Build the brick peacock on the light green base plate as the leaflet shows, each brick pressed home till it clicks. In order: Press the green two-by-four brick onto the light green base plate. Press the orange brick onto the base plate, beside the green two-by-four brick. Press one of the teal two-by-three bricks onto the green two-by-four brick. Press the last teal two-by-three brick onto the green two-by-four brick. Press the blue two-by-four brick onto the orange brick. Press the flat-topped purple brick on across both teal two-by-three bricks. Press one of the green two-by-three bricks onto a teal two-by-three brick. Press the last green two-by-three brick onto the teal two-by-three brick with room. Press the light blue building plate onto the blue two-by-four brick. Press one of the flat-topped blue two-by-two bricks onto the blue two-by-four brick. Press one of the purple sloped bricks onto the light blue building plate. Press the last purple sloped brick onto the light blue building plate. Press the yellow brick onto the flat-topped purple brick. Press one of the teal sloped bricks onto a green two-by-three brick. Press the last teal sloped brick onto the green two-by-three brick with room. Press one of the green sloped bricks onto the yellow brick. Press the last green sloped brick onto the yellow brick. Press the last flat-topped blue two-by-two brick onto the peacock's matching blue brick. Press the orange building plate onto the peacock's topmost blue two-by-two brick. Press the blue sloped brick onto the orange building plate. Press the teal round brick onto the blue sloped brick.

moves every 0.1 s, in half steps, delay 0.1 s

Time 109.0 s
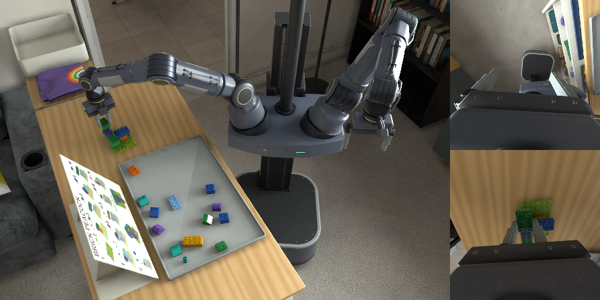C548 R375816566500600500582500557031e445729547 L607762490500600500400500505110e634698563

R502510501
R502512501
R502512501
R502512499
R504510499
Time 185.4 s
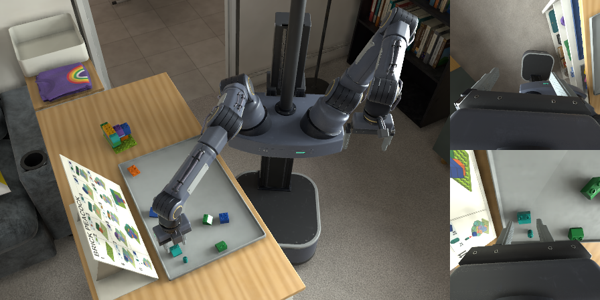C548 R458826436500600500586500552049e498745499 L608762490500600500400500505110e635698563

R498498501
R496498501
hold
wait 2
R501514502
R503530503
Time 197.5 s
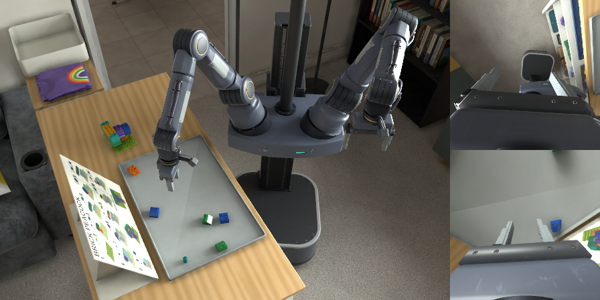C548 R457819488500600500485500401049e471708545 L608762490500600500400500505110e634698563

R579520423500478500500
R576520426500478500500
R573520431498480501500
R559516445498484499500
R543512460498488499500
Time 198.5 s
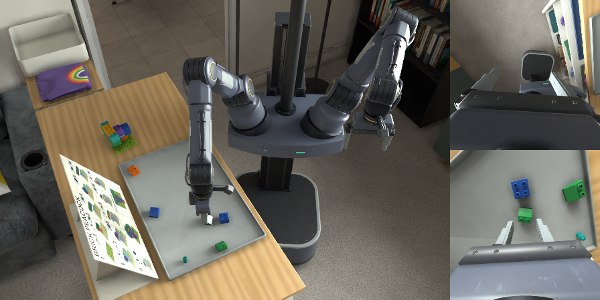C548 R480826466500600500507500400049e478716526 L608762490500600500400500505110e635698563

hold
R499498502
hold
R499498502
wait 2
R502502501500506500500
R507504502500514500500
R511506501500520500500
R513508500500522500500
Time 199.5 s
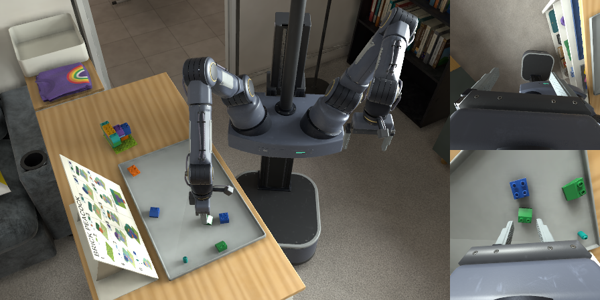C548 R481827466500600500498500400049e479716526 L608762490500600500400500505110e635698563

R511512501500518500500
R507514502500512500500
R502520501
R501524502498502501500
R499518502
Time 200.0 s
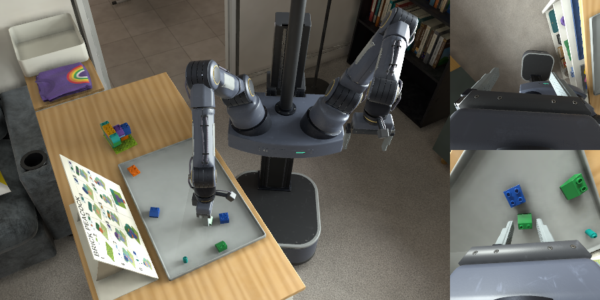C548 R482831466500600500489500401049e481718523 L608762490500600500400500505110e635698563

hold
hold
R501498502500500500460
R501498502500500500460
R500498500500500500460
hold
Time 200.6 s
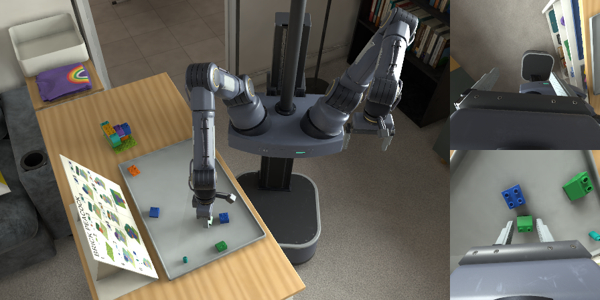C548 R482832466500600500488500401039e481719522 L608762490500600500400500505110e635698563

R501498502500500500461
hold
hold
R501500502
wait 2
R499476502
R495454506500502500500
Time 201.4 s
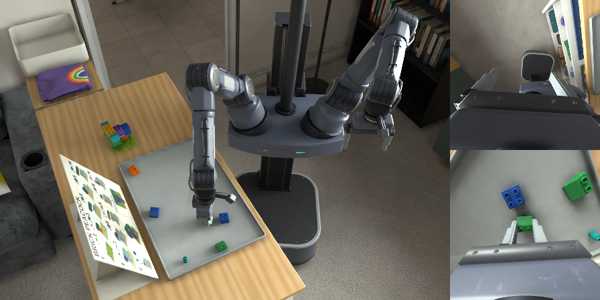C548 R482831466500600500488500401031e481718523 L608762489500600500400500505110e635698563

R485446519500504500500
R466454535500508500500
R444462552500514500500
R431470564500518500500
R425474572500518500500
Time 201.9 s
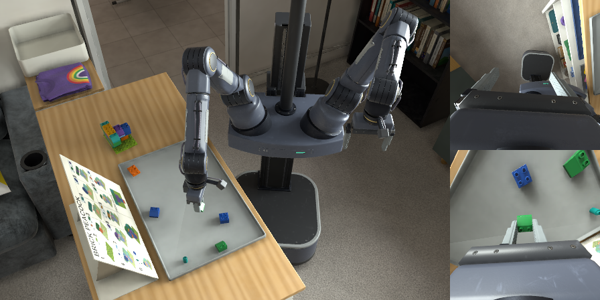C548 R471819476500600499478499402031e477710537 L608762490500600500400500505110e635698563

R423478572500518500500
R423478572502520499500
R424478574502520499500
R422480575500518500500
R422482575500518500500
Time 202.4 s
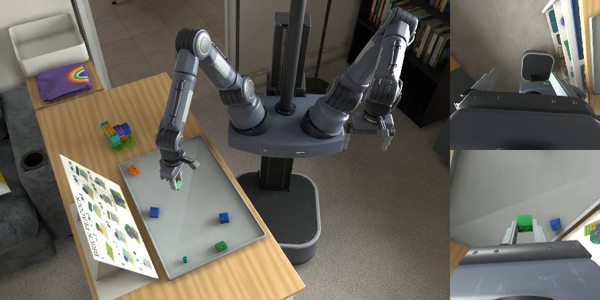C548 R450814495500600500462500408031e472705552 L608762490500600500400500505110e635698563

R424484574501520502500
R425484572501520502500
R422484575500520500500
R423488572500518500500
R420488576501520502500
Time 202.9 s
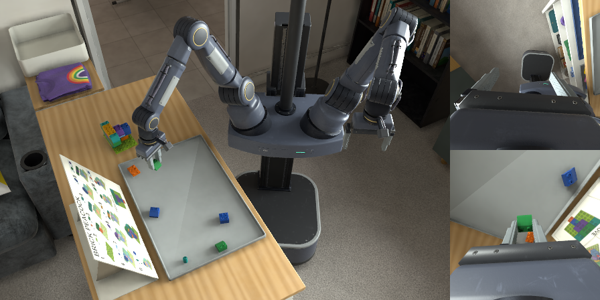C548 R429810515500600500446500416031e470703561 L608762490500600500400500505110e634698563

R420490576500520500500
R422492575500520500500
R422494575500520500500
R422494575501520502500
R422496575501520502500
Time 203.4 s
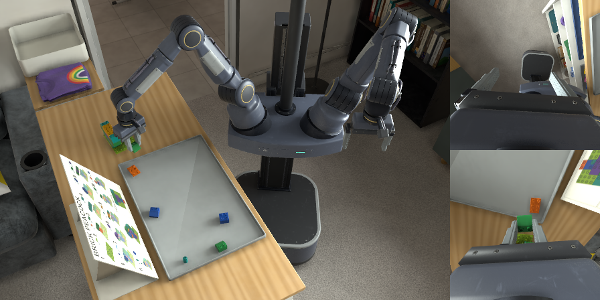C548 R405808536500600500430500429031e465706563 L608762489500600500400500505110e634698563

R424498574500518500500
R423500572500518500500
R425500572500518500500
R434502565501518502500
R450506550501514502500
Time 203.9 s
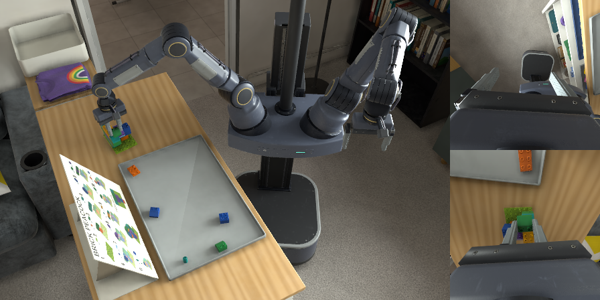C548 R387809553500600500420500441031e455713561 L607762490500600500400500505110e634698563

R468506534501508502500
R486504517500504500500
hold
hold
hold
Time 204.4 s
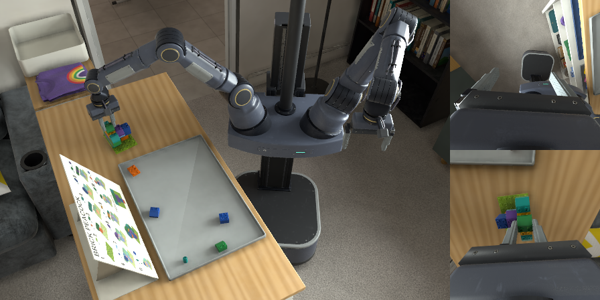C548 R382810557500600500417500444031e452716561 L608762490500600500400500505110e634698563

hold
hold
hold
R504496501
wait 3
R503502503500498500500
R503506503500496500500
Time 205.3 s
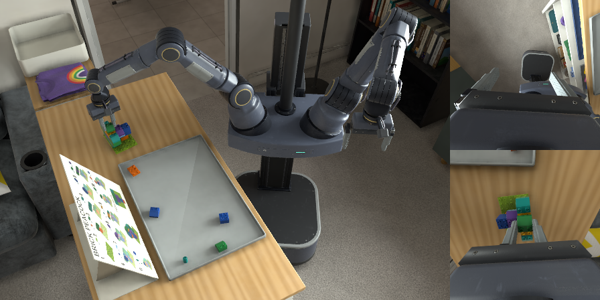C548 R382810557500600500418500443031e452716561 L608762490500600500400500505110e634698563

R503506503
R502504501
R502504501
R501504502
R501502502
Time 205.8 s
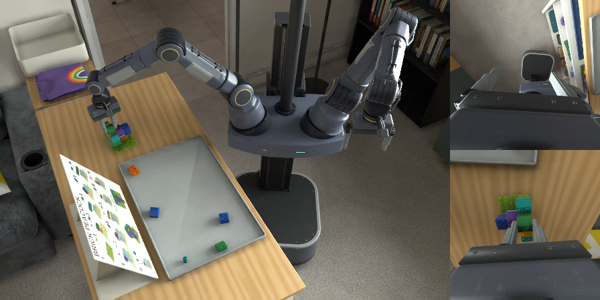C548 R382812557500600500418500442031e451716561 L608762490500600500400500505110e634698563

R502502501
R502506501
R502510501e497504490
R502516501
R502522501
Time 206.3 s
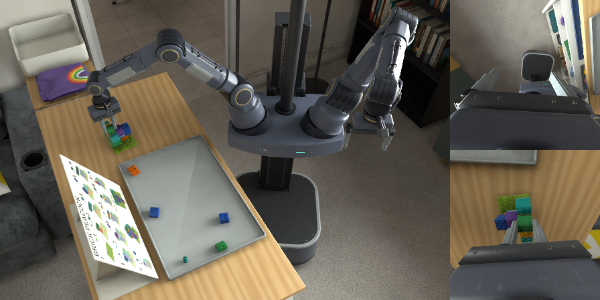C548 R382813557500600500418500442031e451717560 L608762490500600500400500505110e634698563

hold
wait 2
R502508501
R502500501500500500512
hold
hold
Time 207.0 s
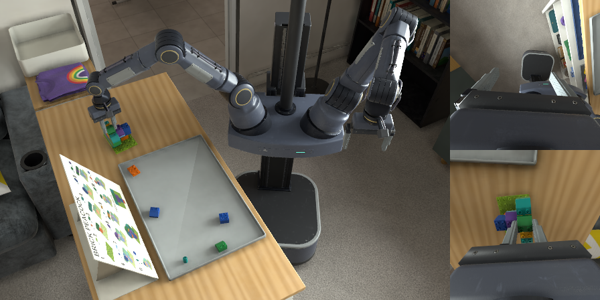C548 R382813557500600500418500442031e451716560 L608762490500600500400500505110e634698563

hold
R502498501
hold
hold
hold
R506476498500500500506
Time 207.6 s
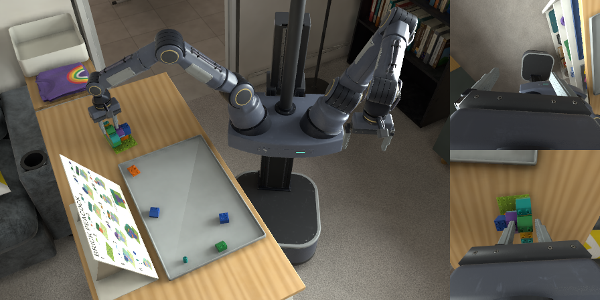C548 R383813557500600500418500442043e451716560 L607762490500600500400500505110e634698563

R512458490
R529462473
R551480452
R568492434500502500500
R576498424
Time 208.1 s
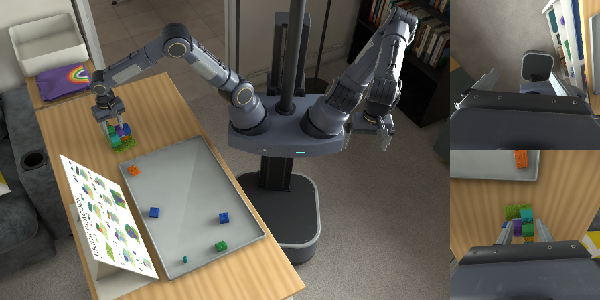C548 R392807547500600500418500443049e459710561 L608762490500600500400500505110e634698563

R582500418
R582500418
R580502418499502498500
R580504418
R580506418500502500500
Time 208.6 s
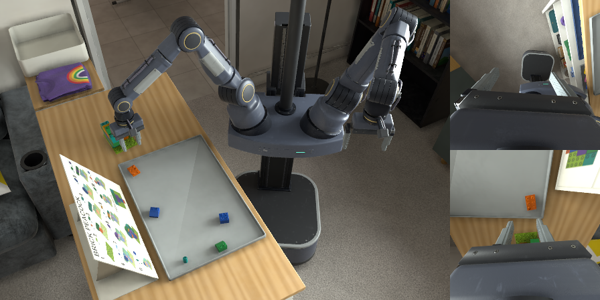C548 R414807525500600500417500444049e468705560 L608762489500600500400500505110e634698563

R579506421500502500500
R582508418
R579508421500502500500
R579510421
R579512421498502499500
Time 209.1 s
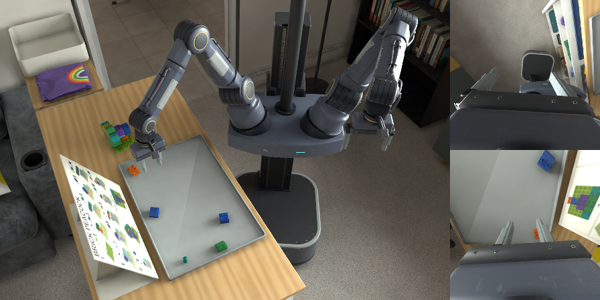C548 R437810501500600501416500445049e472704554 L608762489500600500400500505110e634698563

R580514418
R580512418500502500500
R576514419500502500500
R577516421
R580518418498502501500
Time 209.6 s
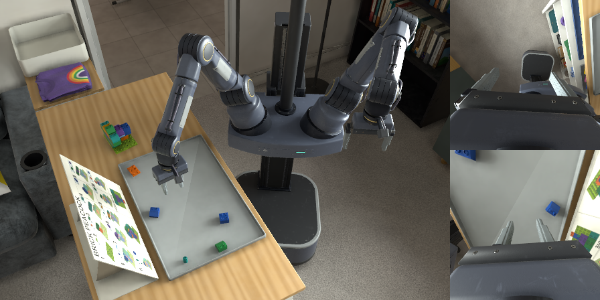C548 R457814480500600500416500446049e476708540 L608762489500600500400500505110e634698563

R577516421e535524435
R579518421499502498500e539528432
R577520421
R577522421500502500500
R577522421498502501500
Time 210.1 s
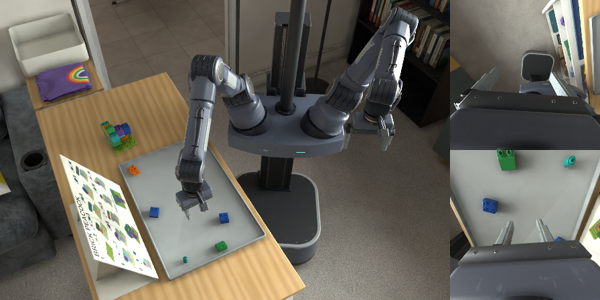C548 R478820459500600501414500448049e487716522 L608762489500600500400500505110e635698563

R576522424
R572522427
R557520439500502500500
R540514459
R522506481
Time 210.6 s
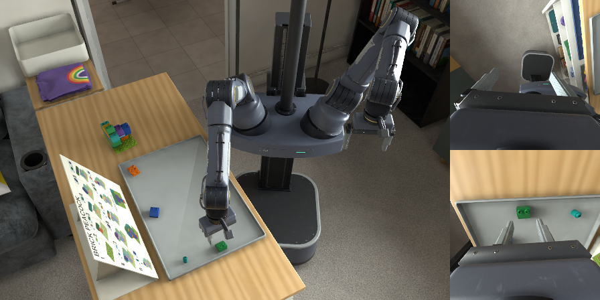C548 R495826441500600501414500449049e496727509 L608762489500600500400500505110e635698563

R507500496
hold
hold
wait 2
R499498502
R497498503
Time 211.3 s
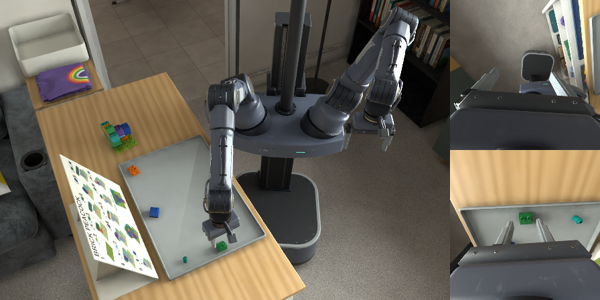C548 R496826441500600500414500449049e496728509 L608762490500600500400500505110e635698563

hold
hold
hold
R498514501
R498530501500498500500
R498534501
